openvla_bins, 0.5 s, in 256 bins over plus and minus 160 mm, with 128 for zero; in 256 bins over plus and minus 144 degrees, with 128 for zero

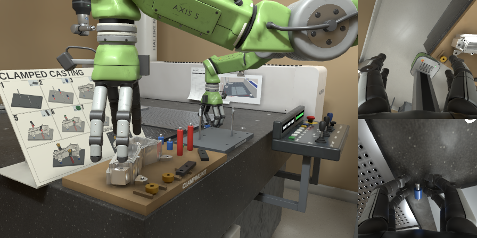R 139 26 1334, -2 98 20, 68 16 -72, 26, tips 19 -21 146, 18 21 147, -18 21 146, -18 -21 146. L -96 32 498, -2 98 21, 0 -21 98, 126, tips 18 74 147, 18 -74 147, -18 -74 147, -18 74 147. Base. Camera 1157, 2 -98 -20

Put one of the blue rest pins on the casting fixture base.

128 128 128 128 128 128 37 128 132 127 128 123 127 128 123 127 128 133 127 128 128 128 128 128 128 255 128 128 128 128 128 128 128 128 128 128 128 128 128 128 128
